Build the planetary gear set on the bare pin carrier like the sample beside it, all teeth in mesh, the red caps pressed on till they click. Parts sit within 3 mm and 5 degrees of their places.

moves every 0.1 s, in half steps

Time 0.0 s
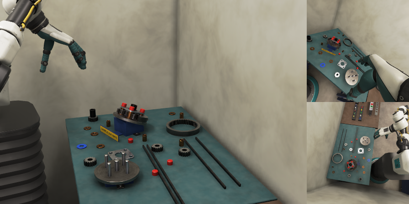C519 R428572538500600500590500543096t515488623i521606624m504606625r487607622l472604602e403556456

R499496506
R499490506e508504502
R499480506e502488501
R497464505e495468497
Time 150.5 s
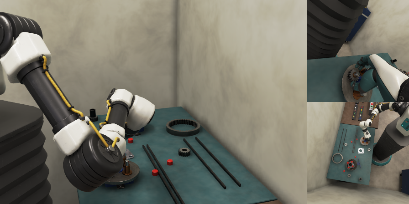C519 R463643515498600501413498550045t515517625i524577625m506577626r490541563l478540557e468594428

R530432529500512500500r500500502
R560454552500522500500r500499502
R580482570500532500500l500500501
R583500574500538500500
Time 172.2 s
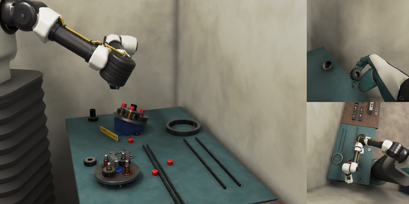C519 R454622659499600502447498585036t515521624i524571625m506573625r490542556l478542551e467578560

hold
hold
hold
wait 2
B500500496
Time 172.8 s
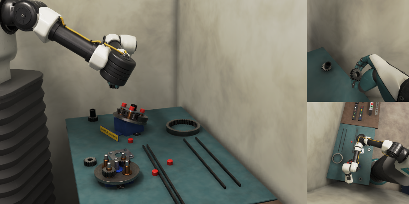C519 R454622659499600502447498585036t515521624i524571625m506573625r490542556l478542551e468578559

B499501487
B498502477
B497502468
R496496498 B496502459
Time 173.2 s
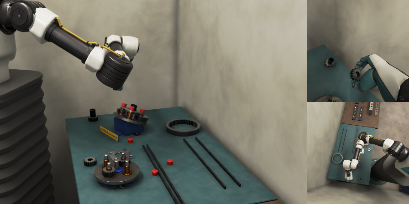C519 R459622651499600502454498589036t515521624i524571625m506573625r490542556l478542551e465578552

B496503451
B495504443
B495504436
B494504430
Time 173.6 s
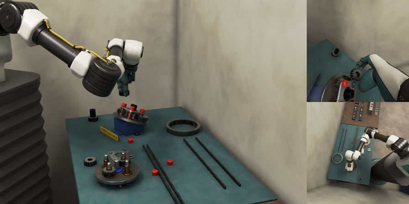C519 R468622630500600502470498595036t515521624i524571625m506573625r490542556l478542551e458578532

B494504425
B493505422
B493505419
B493505417
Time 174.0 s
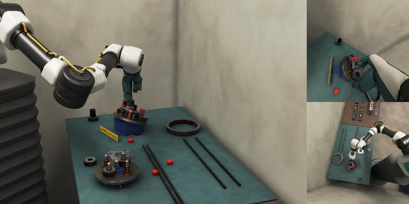C519 R473622599500600502493498600036t515521624i524571625m506573625r490542556l478542551e442578507

B493505417
B493505418
B493505418
B494505421
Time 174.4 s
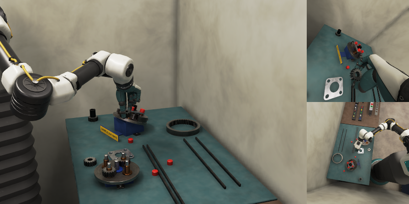C519 R472622567501600502517498598036t515521624i524571625m506573625r490542556l478542551e419578485

B494505425
B494505430
B494504437
B495503444
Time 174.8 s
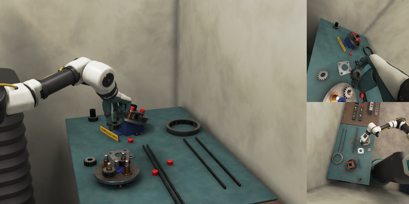C519 R464622542501600502536498593036t515521624i524571625m506573625r490542556l478542551e395578472

B496503451
B497503459
B497502468
B498501477
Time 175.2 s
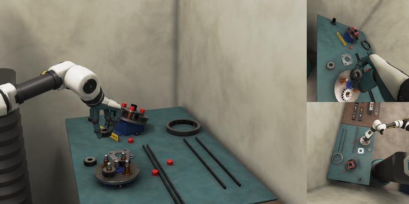C519 R458622528501600502547498588036t515521624i524571625m506573625r490542556l478542551e380578466

B499500487
hold
hold
hold
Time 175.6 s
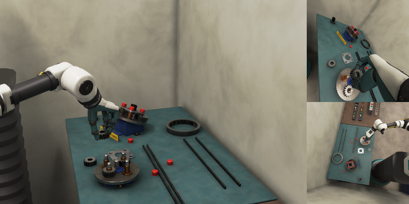C519 R458622526501600502548498588036t515521624i524571625m506573625r490542556l478542551e377578465

hold
hold
hold
hold
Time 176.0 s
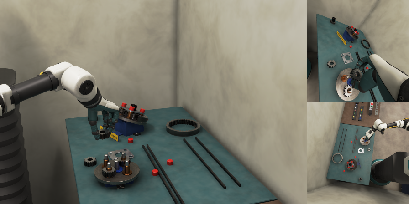C519 R458622526501600502548498588036t515521624i524571625m506573625r490542556l478542551e378578465

R502516505
R503534508
R504550511
R504554511
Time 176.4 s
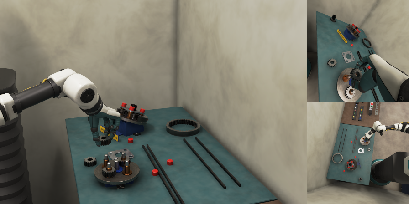C519 R458629527501600502548498588036t515521624i524571625m506573625r490542556l478542551e376586470

R505550509500500500500
R503540508
R502520505
hold
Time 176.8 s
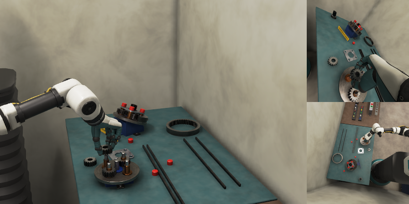C519 R459637528501600502548498588036t515521624i524571625m506573625r490542556l478542551e375594477

hold
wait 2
R499502502500498500500
R499506502
R499512502
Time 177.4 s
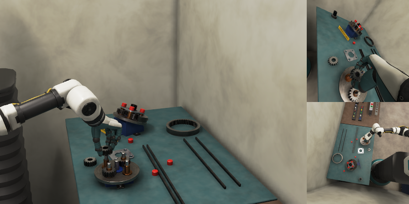C519 R459637528501600502547498588036t515521624i524571625m506573625r490542556l478542551e375595478

R499516502
R498518504
R498518504
R499514502
